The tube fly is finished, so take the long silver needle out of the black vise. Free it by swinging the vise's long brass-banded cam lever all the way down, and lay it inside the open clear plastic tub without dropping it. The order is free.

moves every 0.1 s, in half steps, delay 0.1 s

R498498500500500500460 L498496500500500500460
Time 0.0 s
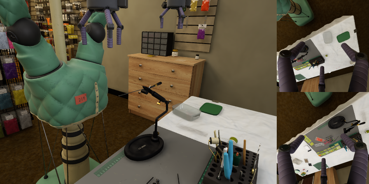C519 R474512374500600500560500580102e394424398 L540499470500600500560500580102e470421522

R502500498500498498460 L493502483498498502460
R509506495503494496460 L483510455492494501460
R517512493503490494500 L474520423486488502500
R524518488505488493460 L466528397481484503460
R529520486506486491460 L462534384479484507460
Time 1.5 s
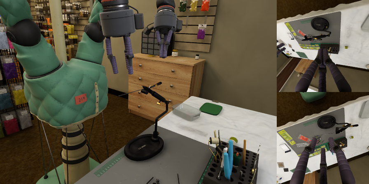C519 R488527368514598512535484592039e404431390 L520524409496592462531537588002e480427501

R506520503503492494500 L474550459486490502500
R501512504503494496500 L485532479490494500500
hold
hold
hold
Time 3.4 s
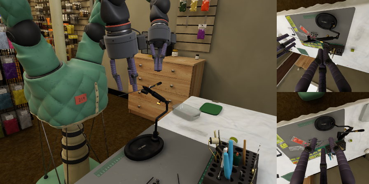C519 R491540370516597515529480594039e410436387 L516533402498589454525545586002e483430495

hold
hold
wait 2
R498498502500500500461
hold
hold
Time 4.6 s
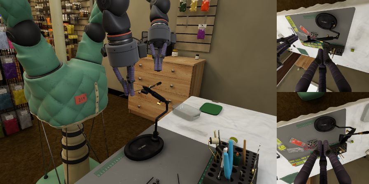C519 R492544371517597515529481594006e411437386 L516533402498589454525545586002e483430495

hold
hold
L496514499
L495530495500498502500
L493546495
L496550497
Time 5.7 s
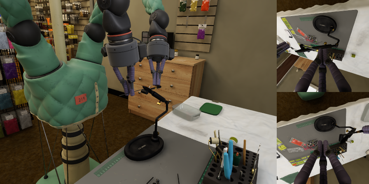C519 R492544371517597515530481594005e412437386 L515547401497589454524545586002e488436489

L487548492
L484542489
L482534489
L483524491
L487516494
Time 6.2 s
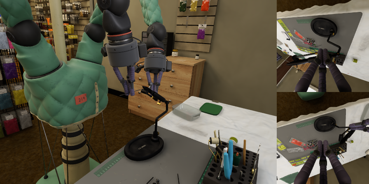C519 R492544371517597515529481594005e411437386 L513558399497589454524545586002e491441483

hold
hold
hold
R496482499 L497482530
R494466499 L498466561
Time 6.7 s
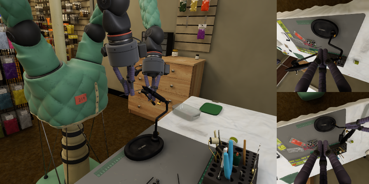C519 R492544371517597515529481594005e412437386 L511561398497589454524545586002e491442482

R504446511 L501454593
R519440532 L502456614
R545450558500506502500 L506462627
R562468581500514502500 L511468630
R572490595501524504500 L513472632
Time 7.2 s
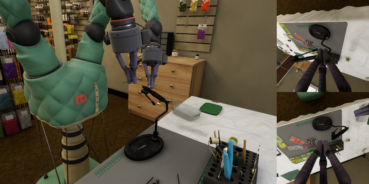C519 R495535375517598515530481593005e411434389 L511553417498589454524545586002e486434499

R575502599501532504500 L513474632
R575512597504536503500 L511474631
R573520597504538503500 L511476631
R574526595504538503500 L511478631
R574530595502538502500 L513478634
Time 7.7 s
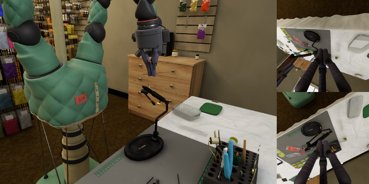C519 R512536397516598512552481583005e424436398 L514547446497588453524546586002e476429519

R572534593502538502500 L513480634
R570538593502538502500 L513480630
R568542590504538503500 L511482617
R568546590504536503500 L510484601
R567552588504536503500 L507488578
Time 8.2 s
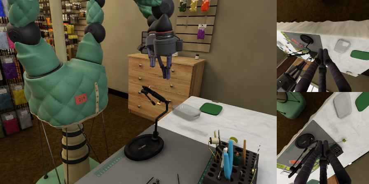C519 R528544418516598508575483564005e440444409 L517543475497588453524546586002e464425530

R565556586502538502500 L505490556
R563560583502538502500 L501494531
R562564581502538502500
R558570578504538503500
R557574574504538503500 L498496500
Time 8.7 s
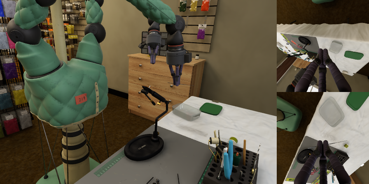C519 R542556435514599506589485543005e457459422 L518542487497589454524545586002e461424531

R553582570504538503500
R549586563502536502500
R540586551502530502500
R532580542502522500500
R520564528
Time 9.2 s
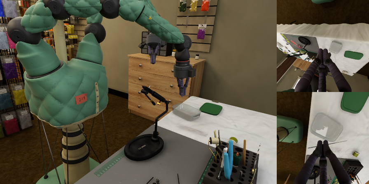C519 R555576453512599503598488513005e469481435 L519542487497589454524545586002e461424531

R512546514500506498500
R505522505
hold
hold
hold
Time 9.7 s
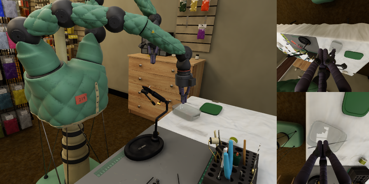C519 R559587457512599503599488507005e472492439 L519542487497589454524545586002e461424531

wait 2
R494496497
L496496497
hold
R496496497
hold
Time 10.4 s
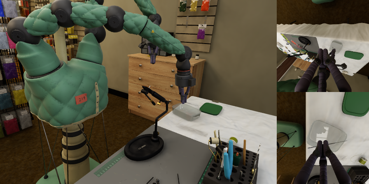C519 R558586456512599503599487507005e472491438 L519542486497589454524545586002e461424531

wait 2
R498522502
R498546502
R498562502
R500554500
R498540500
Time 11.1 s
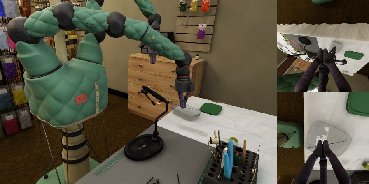C519 R559593457512599503599488507005e473497439 L519542487497589454524545586002e461424531

R496528499
R496518499
R498510500
R498504500
hold
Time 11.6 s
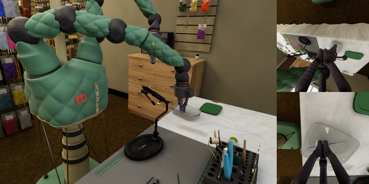C519 R559601457512599503599488507005e473502439 L518542486497589454524545586002e461424531

hold
R496496499502500500510
R496496499502500500508
hold
hold
hold
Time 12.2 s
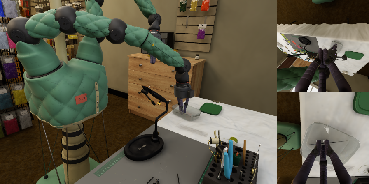C519 R559601457512599504599488507014e473503439 L519542486497589454524545586002e461424531

hold
R498492500
R496474499
R496448499
R494414499
R492390499
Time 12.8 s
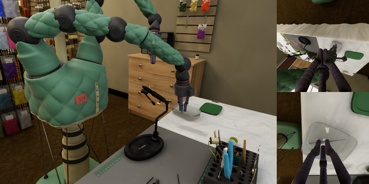C519 R559599456512599504599488507014e473500439 L519542486497589454524545586002e461424531

R492384499
R490394498
R490418498
R492438499
R494464499
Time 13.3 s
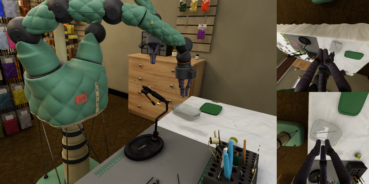C519 R558575456513599504599487507014e470483437 L518542486497589454524545586002e461424531

hold
R496494499
hold
hold
hold
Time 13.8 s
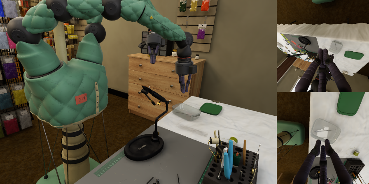C519 R557571456512599504599488507014e469480437 L519542486497589454524545586002e461424531

hold
hold
hold
hold
hold
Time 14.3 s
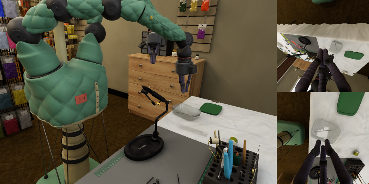C519 R557571456512599504599488507014e469480437 L519542486497589454524545586002e461424531

done
